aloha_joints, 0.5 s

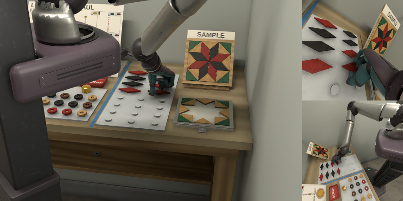R joints 19 89 42 105 23 -49 -65, 493 174 5, 0 0 -100, 97 25 0, 21, tips 16 22 106, 17 72 108, 6 43 74, -10 40 66, -21 39 59. Torso joints 900. Base. Camera -315 -735 608, 57 68 -46, 76 -65 0
[0.324, 1.556, 0.739, 1.826, 0.409, -0.848, -1.137, 0.22, 0.016, 0.022, 0.106, 0.017, 0.072, 0.108, 0.006, 0.043, 0.074, -0.010, 0.040, 0.066, -0.021, 0.039, 0.059, 0.900, 0.000, 0.000, 0.000]

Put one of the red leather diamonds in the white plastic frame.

[0.322, 1.557, 0.739, 1.824, 0.412, -0.850, -1.134, 0.15, 0.017, 0.024, 0.106, 0.018, 0.066, 0.107, 0.006, 0.043, 0.072, -0.010, 0.040, 0.064, -0.021, 0.039, 0.058, 0.899, 0.000, 0.000, 0.000]
